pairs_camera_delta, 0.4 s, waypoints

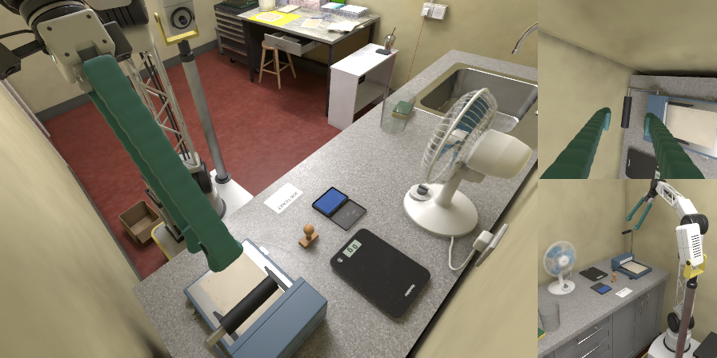R -87 89 416, 46 84 28, -51 -1 86, 80. Camera 781, -9 -69 -72

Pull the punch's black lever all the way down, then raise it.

done
